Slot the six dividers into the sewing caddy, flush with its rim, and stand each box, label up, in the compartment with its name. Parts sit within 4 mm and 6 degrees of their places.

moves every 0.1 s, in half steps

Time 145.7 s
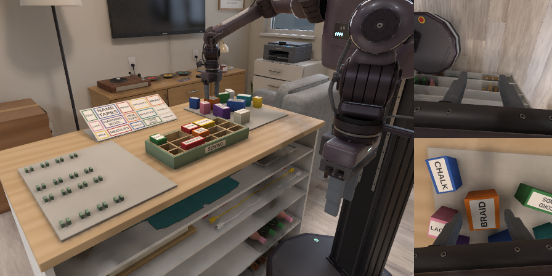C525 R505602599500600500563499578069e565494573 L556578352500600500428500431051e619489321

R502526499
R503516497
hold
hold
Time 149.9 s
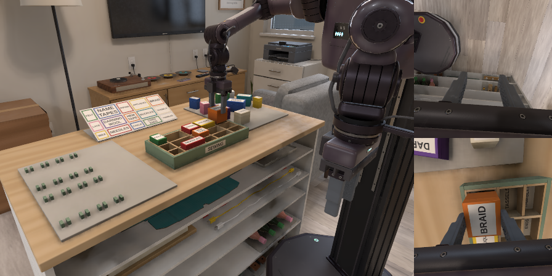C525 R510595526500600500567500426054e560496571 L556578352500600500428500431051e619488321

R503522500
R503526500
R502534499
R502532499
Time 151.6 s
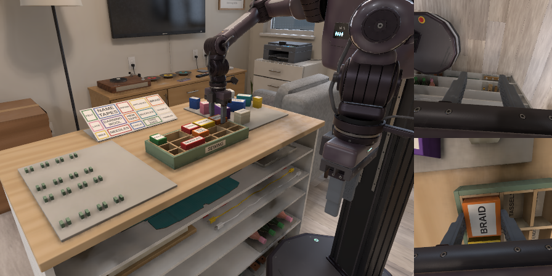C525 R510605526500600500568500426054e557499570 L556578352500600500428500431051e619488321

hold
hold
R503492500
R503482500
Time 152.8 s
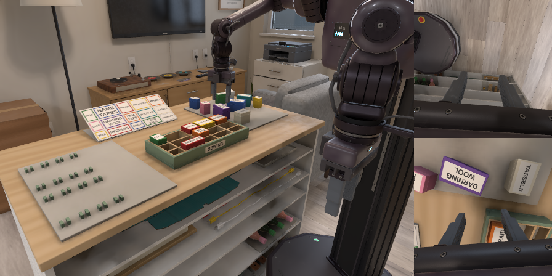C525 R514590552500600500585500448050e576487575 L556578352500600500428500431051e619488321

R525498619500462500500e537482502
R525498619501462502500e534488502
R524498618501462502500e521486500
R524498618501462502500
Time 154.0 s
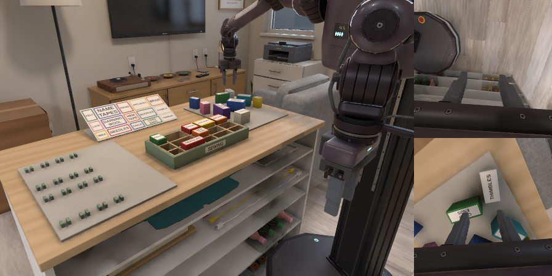C525 R529592629500600499596500528045e570488574 L556578352500600500428500431051e619489321

R511526549501484502500
R506520524503492500500
R504510510503498500500
hold
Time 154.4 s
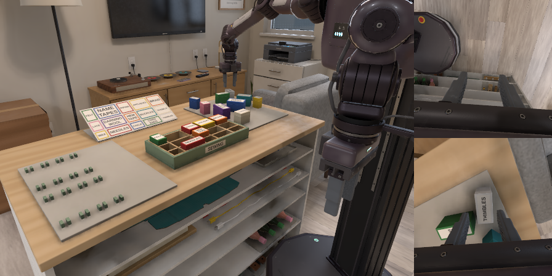C525 R530596636500600500593500536045e565495573 L556578352500600500428500431051e619489321

hold
hold
R504508502
R505520503
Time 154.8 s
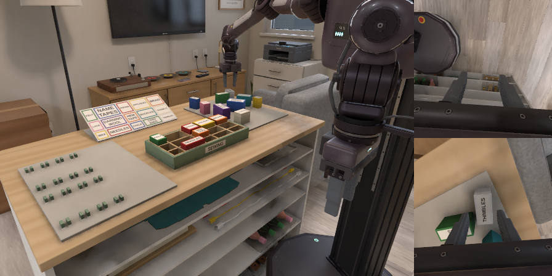C525 R530597637500600500593500536045e564495573 L556578352500600500428500431051e619489321

R504528502
R503530500
R502526499
R503516500
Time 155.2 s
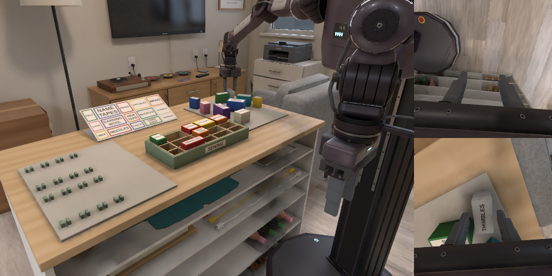C525 R530604637500600500593500536045e562499572 L556578352500600500428500431051e619489321

hold
R503500497
hold
R502498499500500500483
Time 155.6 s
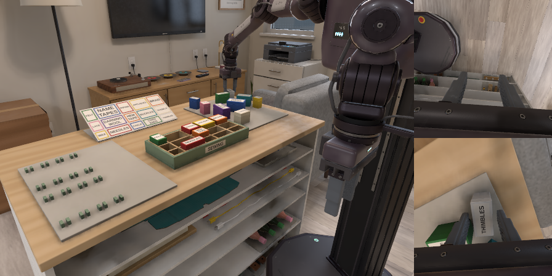C525 R530605637500600500593500536045e562499572 L556578352500600500428500431051e619489321

hold
hold
R503498500
hold
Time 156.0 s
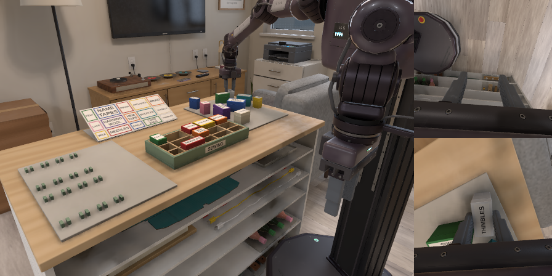C525 R530605637500600500593500536030e562500572 L556578352500600500428500431051e619489321

hold
hold
R503498497500500500497
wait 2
R503486500
R503470500
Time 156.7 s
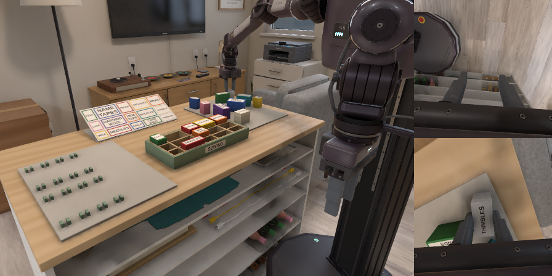C525 R530604637501600500593500536030e562499572 L556578352500600500428500431051e619489321

R503444497
R504424489501502502500
R503420468500508500500
R502432445498514501500
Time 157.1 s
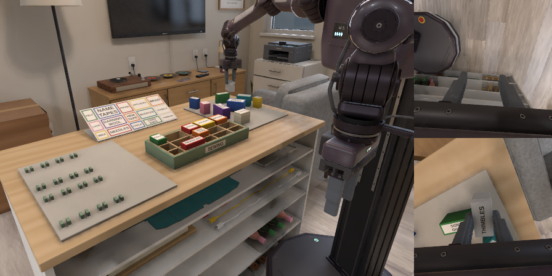C525 R530590634500600500594500533030e569489574 L556578352500600500428500431051e619489321

R501458419498520501500e569448509
R499482399499526498500e569468506
R499496384499530498500
R498500374500532500500
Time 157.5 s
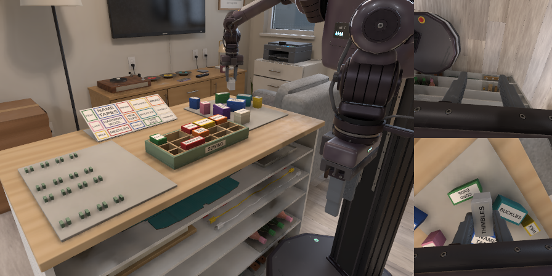C525 R530584614500600500599500515030e585480575 L556578352500600500428500431051e619488321

R499500368498534501500
R497498367498534501500
R497498367499534498500
R499500368499534498500e513514502
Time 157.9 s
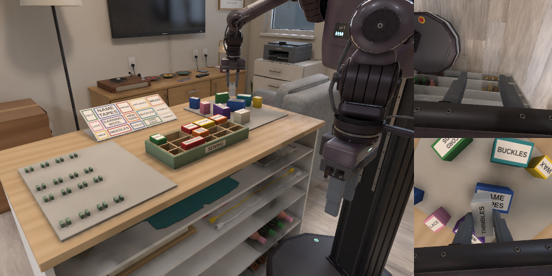C525 R529584585500600501599500489030e593479575 L556578352500600500428500431051e619488321

R497500369498534501500
R497498369498534501500
R499498368497534500500
R499498368497534500500
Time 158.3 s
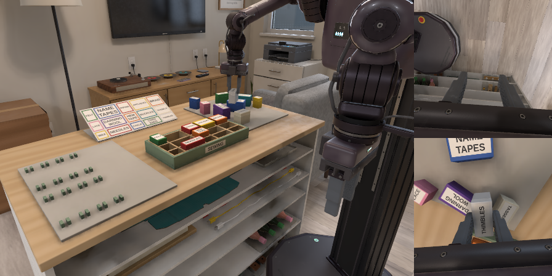C525 R528584556500600500593500464030e592482576 L556578352500600500428500431051e619488321

R497500369499536498500
R497500369500536500500
R498498371500534500500
R500500375498534501500
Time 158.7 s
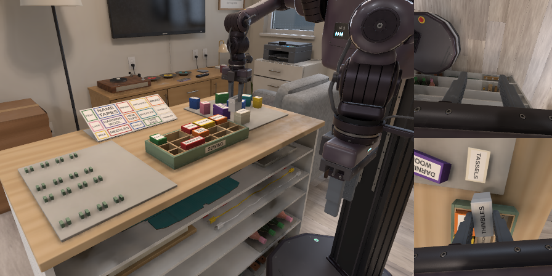C525 R528584527500600501581501441030e576488575 L556578352500600500428500431051e619488321

R498514392498530501500
R500528415499524498500
R501532446499514498500
R502528475500508500500
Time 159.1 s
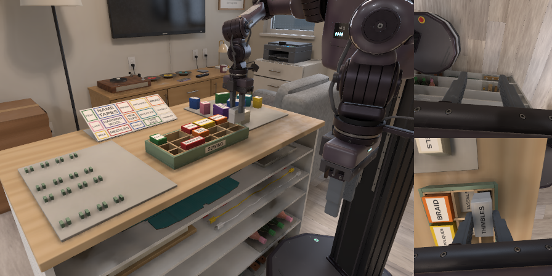C525 R527590508500600500569500428030e558497570 L556578352500600500428500431051e619488321

R503516492
hold
hold
R500498500
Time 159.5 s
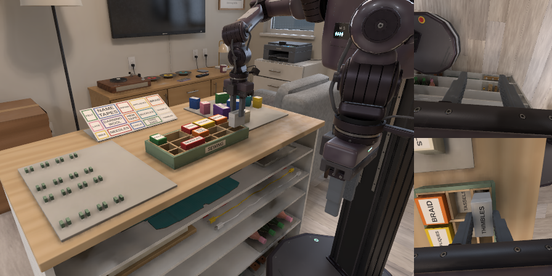C525 R527592507500600500568500427030e557498569 L556578352500600500428500431051e619488321

hold
R500502500498500501500
R501508502
R503512503
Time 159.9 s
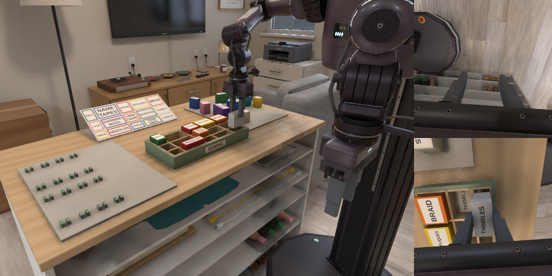C525 R527593507500600500568500427030e557498570 L556578352500600500428500431051e619488321

R501516502
R502518499
R503518500
R501526502
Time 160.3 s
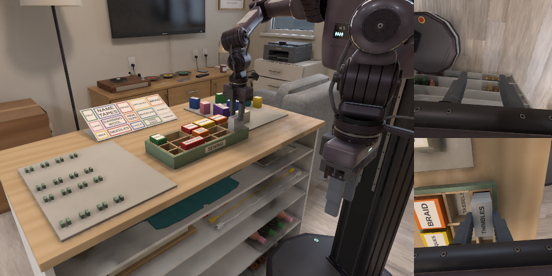C525 R527597507500600500568500427030e556499569 L556578352500600500428500431051e619488321

R504534502
R504532502
R501524502
R503516500
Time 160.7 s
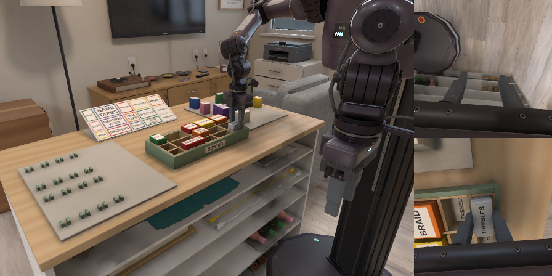C525 R527604508500600500568500427030e555501568 L556578352500600500428500431051e619488321

R503508500
hold
R501502502
hold
hold
R501500502
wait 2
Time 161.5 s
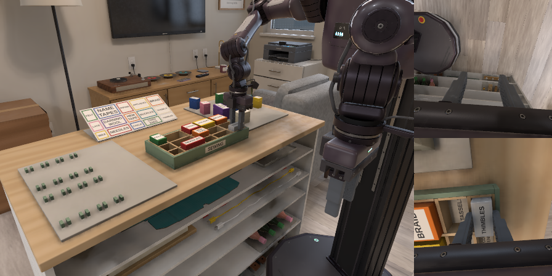C525 R527604507500600500568500427030e554501568 L556578352500600500428500431051e619488321

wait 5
R503500500500500500509
hold
hold
hold
hold
R500498500
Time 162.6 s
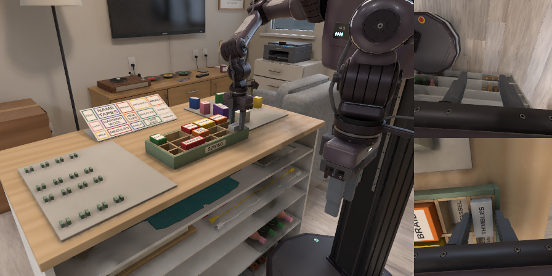C525 R527605507500600500568500427039e554501568 L556578352500600500428500431051e619488321

hold
R500488500
R501476502
R504456507500508500500
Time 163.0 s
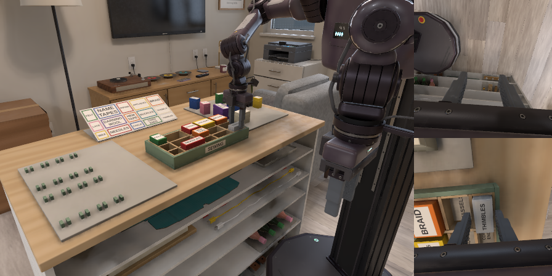C525 R527601508500600500568500426039e555500568 L556578352500600500428500431051e619488321

R507442517500518500500
R512456535500540500500
R516480552500562500536
R520496568500578500500
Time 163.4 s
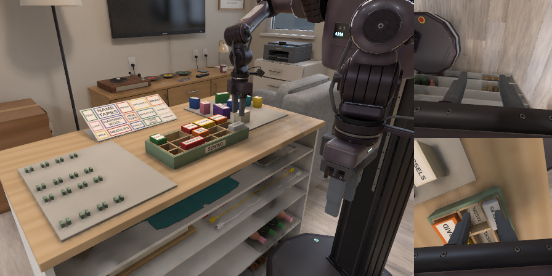C525 R530593517500600500537500407039e564494573 L556578352500600500428500431051e619488321

R521498578500588500500
R523500581500592500500
R523500581500594500500e569468509
R523498578500592500500
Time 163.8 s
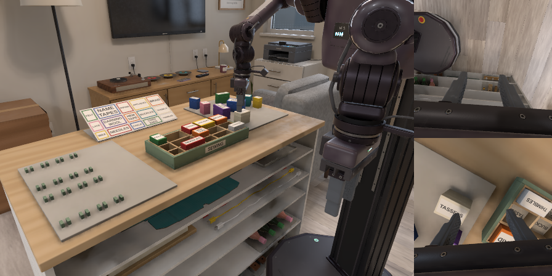C525 R534593535500600500467500406075e580485576 L556578352500600500428500431051e619488321

R522500574500586500500
R519506561500570500500
R513510545500552500500
R507512526500530500500
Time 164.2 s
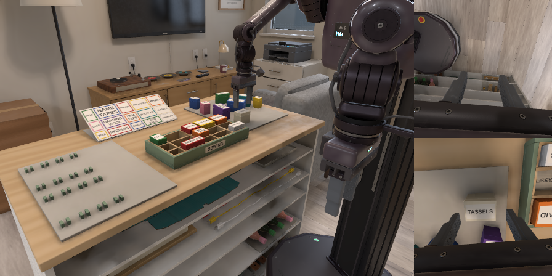C525 R537595547500600500427500432075e589480575 L556578352500600500428500431051e619488321

R505512512500514500500
R503506503
hold
hold
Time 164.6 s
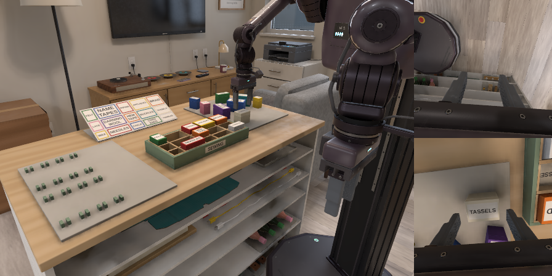C525 R537596547500600500424500435075e589480575 L556578352500600500428500431051e619488321

R503508500
R503520500
R502530499
R502534499
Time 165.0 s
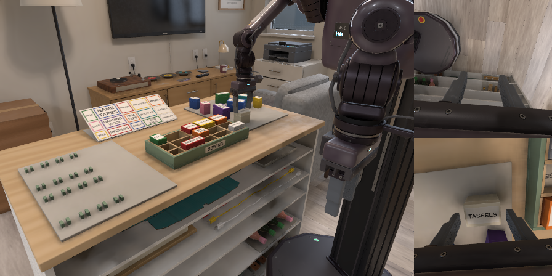C525 R538602547500600500424500434075e586482576 L556578352500600500428500431051e619488321

R503526500
R503516500
hold
hold
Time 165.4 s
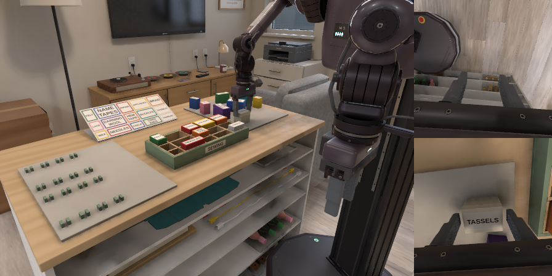C525 R538605547500600500425500434075e583483576 L556578352500600500428500431051e619488321

hold
R502500499500498500482
hold
hold
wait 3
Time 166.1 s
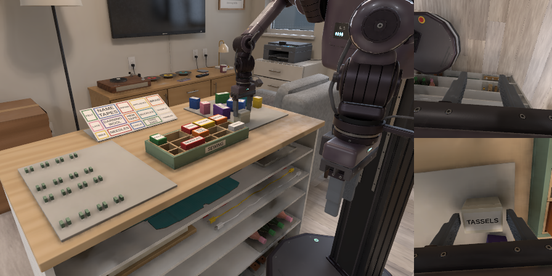C525 R538605547500600500425500434075e583483576 L556578352500600500428500431051e619488321

hold
hold
hold
hold
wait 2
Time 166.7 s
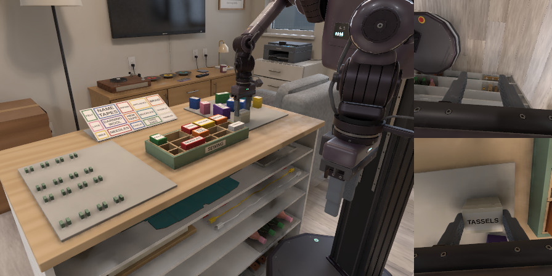C525 R538605547500600500425500434059e583483576 L556578352500600500428500431051e619488321

R503488500
R502472499500498500500
R499444496498486501500e534490499
R496422490498470501500
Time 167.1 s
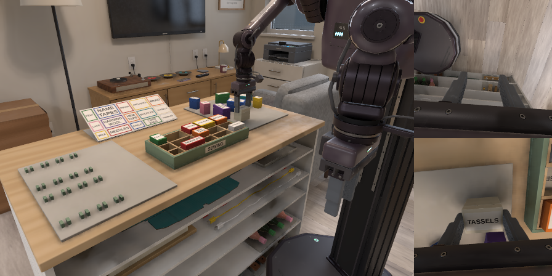C525 R537599547500600500428500430059e587481576 L556578352500600500428500431051e619488321

R491414481500448500500
R488420474502428499500
R484446469500416500500
R484474469500410500500
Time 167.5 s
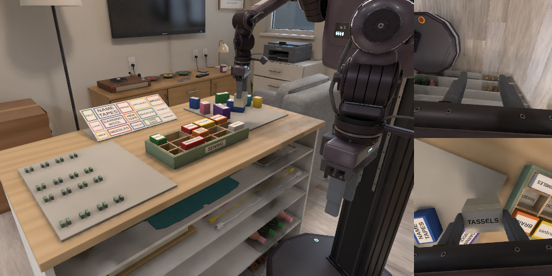C525 R534582542500600500471500404059e591478575 L556578352500600500428500431051e619488321

R484492469500408500500e467516502
R482498468500406500500
R482498468500406500500
R485498468500408500500
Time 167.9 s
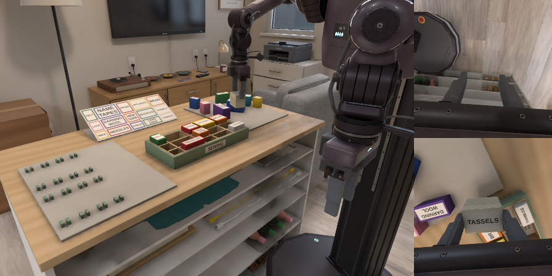C525 R530581535500600500540500409059e584481575 L556578352500600500428500431051e619489321

R482500468500408500500
R484500469501408502500
R484498469500408500500
R484498469500408500500
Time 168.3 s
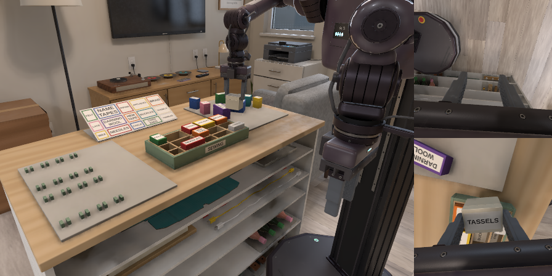C525 R526582528500600500590500457059e575485575 L556578352500600500428500431051e619489321

R484498469500410500500
R484498469500408500500
R484500469500408500500
R484502469501412502500
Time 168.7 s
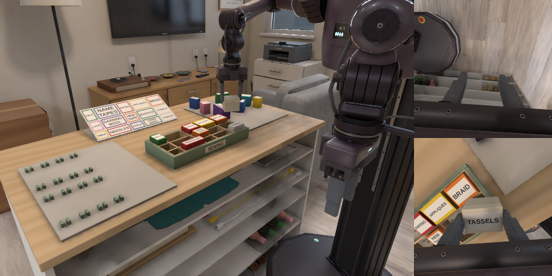C525 R522582521501600500597499525059e567490573 L556578352500600500428500431051e619489321

R486516472500424503500
R490532480500438500500
R497534487500462500500
R498528494500482500500
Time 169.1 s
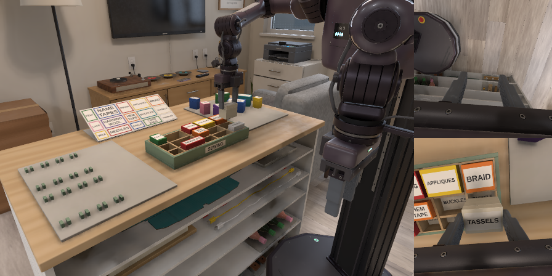C525 R519587516500600500575500566059e561495571 L556578352500600500428500431051e619489321

R502514499500492500500
hold
R503498500
hold
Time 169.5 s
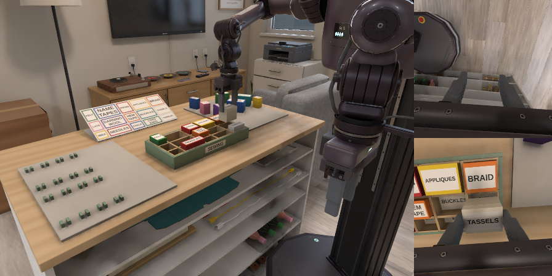C525 R519589516500600500573500568059e560496571 L556578352500600500428500431051e619489321

R503500500
R503506500
R503514500498500501500
R503524500
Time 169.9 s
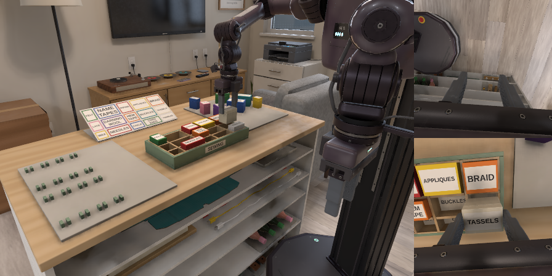C525 R519592516500600500573500568059e560496571 L556578352500600500428500431051e619489321

R503528500
R502526499
R503522500
R503528500
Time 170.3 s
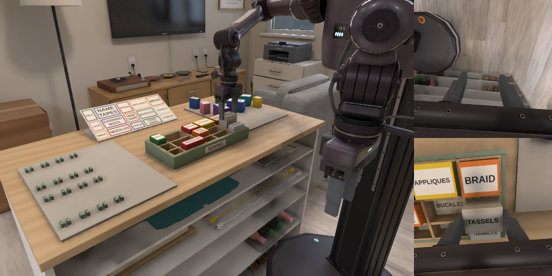C525 R519598516500600500573500568059e559497571 L556578352500600500428500431051e619489321

R501534502
R501530502
R502522499
R502514499
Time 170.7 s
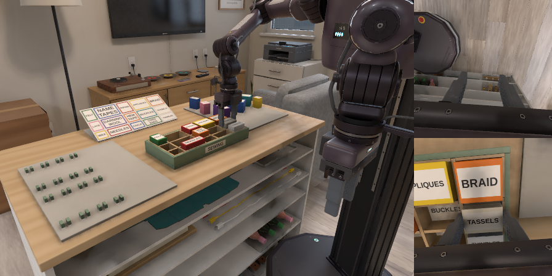C525 R519604516500600500573500568059e557500570 L556578352500600500428500431051e619489321

R503506500
R503502500
hold
hold
R501500502
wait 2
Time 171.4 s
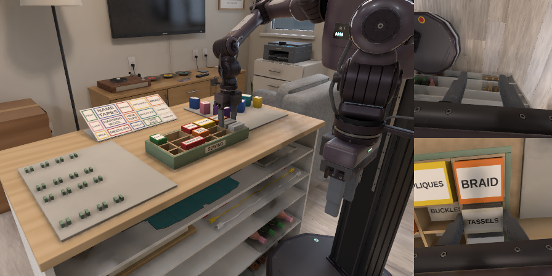C525 R519605516500600500573500568059e557500570 L556578352500600500428500431051e619489321

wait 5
R501498502500500500509
hold
hold
R502500499
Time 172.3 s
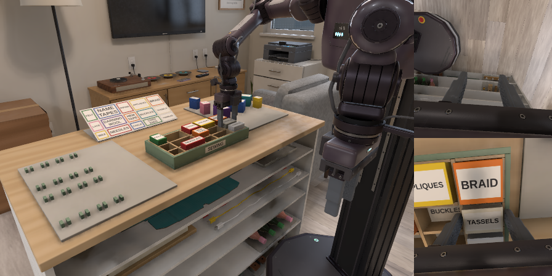C525 R519604516500600500573500568068e557500570 L556578352500600500428500431051e619489321

hold
R504494499
R504484499
R504464505
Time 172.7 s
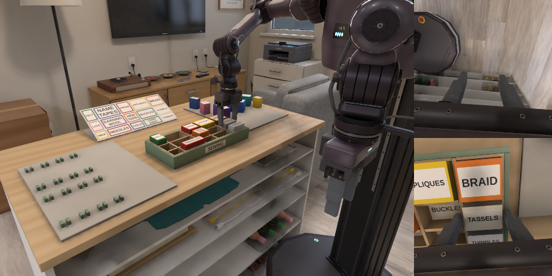C525 R519602516500600500573500568068e558500570 L556578352500600500428500431051e619489321

R506440513500500500488
R513438533500496500500
R519452558500490500500
R526472581500488500500
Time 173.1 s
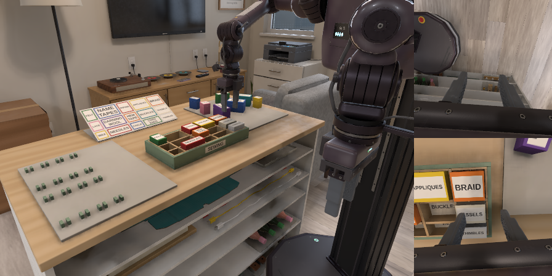C525 R522591525500600500570500572056e566490573 L556578352500600500428500431051e619489321

R532490603500486500500
R535500613500484500500
R535500616500482500500e564444497
R538498616500482500500
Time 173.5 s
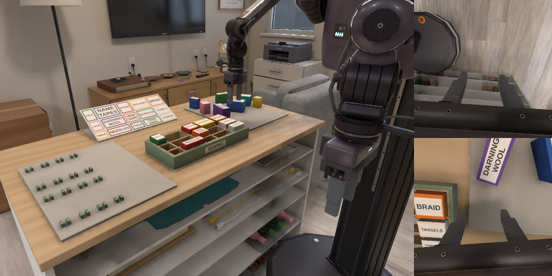C525 R529590550500600500560500580056e581475574 L556578352500600500428500431051e619489321

R536498617500482500500
R536498617500482500500
R536500617500482500500
R538500616501482502500
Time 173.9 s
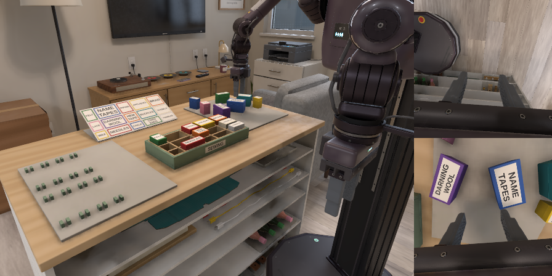C525 R537590576500600499549501587056e589467571 L556578352500600500428500431051e619489321

R538498616501482502500e509492498
R537498614500484500500
R535500610500484500500
R531510596502486499500
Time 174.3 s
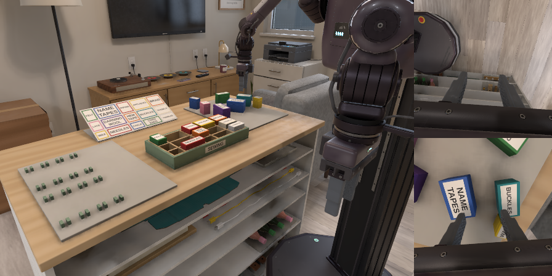C525 R544591601500600499537501593056e589466571 L556578352500600500428500431051e619488321

R524522575503488500500
R515526548501492502500
R510522523
R505512509500498500500
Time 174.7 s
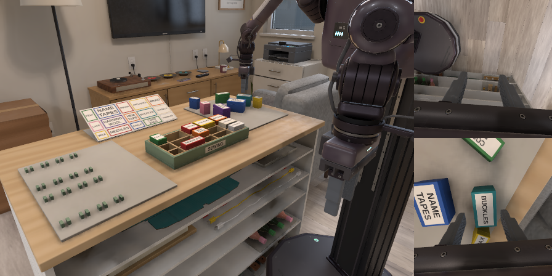C525 R547596611500600499533501595056e585470573 L556578352500600500428500431051e619488321

hold
hold
R502500499
R503508500501502502500
R503520500
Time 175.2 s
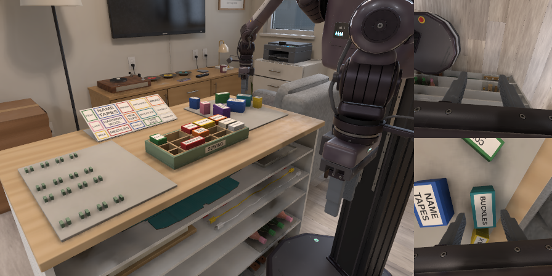C525 R547597611500600500532500595056e584471573 L556578352500600500428500431051e619488321

R503528500500502500500
R503532500
R502526499
R502516499
